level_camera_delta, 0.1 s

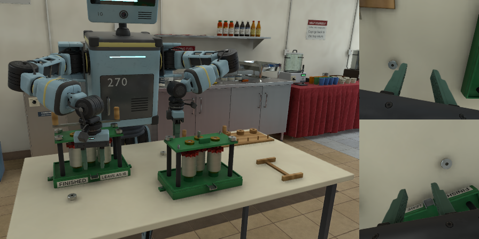R -292 423 919, 0 100 1, -98 0 -22, 45. L -9 416 1240, 0 100 0, 18 0 -98, 45. Base. Camera 540, 0 27 96, 100 -1 0

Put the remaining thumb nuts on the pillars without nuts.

R465523486500483500500 L470528531500482500500 B500500500
